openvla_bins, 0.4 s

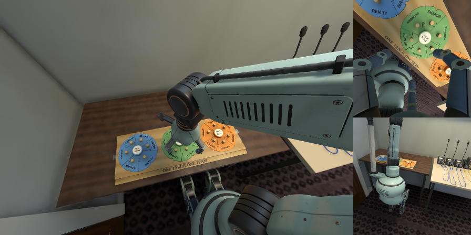R 27 98 447, -1 56 83, 86 -42 29, 99, tips 0 -57 147, 50 29 147, -50 29 147. Base. Head -12 56. Camera 1358, 0 -56 -83

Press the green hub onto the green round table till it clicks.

done
